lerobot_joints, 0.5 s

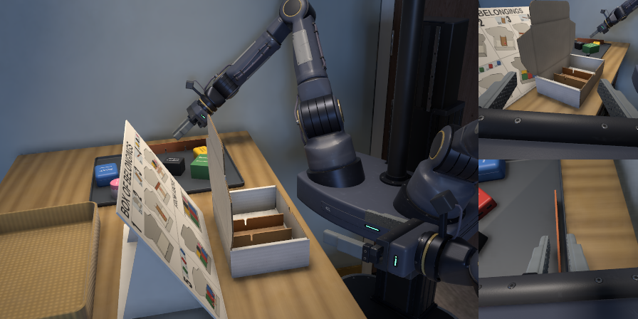R joints -37 -25 -100 117 -121 -8 -110, 277 -615 64, 67 -37 -64, -49 -87 0, 22. L joints 34 41 13 78 51 93 49, 509 220 173, 3 -100 -7, -99 -2 -13, 110. Torso joints 388. Base. Camera 1075 589 586, -61 -69 -40, -74 67 -4
{"right_j1.pos": -37.3, "right_j2.pos": -24.6, "right_j3.pos": -99.8, "right_j4.pos": 116.9, "right_j5.pos": -121.3, "right_j6.pos": -8.0, "right_j7.pos": -110.4, "right_grip.pos": 20, "left_j1.pos": 33.9, "left_j2.pos": 40.5, "left_j3.pos": 12.7, "left_j4.pos": 78.4, "left_j5.pos": 51.2, "left_j6.pos": 93.4, "left_j7.pos": 49.4, "left_grip.pos": 100, "t1.pos": 387.6, "forward.pos": 0.0, "left.pos": 0.0, "turn_left.pos": 0.0}

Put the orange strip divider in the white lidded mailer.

{"right_j1.pos": -43.1, "right_j2.pos": -30.2, "right_j3.pos": -102.4, "right_j4.pos": 116.3, "right_j5.pos": -122.5, "right_j6.pos": -2.4, "right_j7.pos": -112.7, "right_grip.pos": 17, "left_j1.pos": 33.9, "left_j2.pos": 40.5, "left_j3.pos": 12.7, "left_j4.pos": 78.4, "left_j5.pos": 51.2, "left_j6.pos": 93.4, "left_j7.pos": 49.4, "left_grip.pos": 100, "t1.pos": 387.7, "forward.pos": 0.1, "left.pos": -0.1, "turn_left.pos": 0.0}
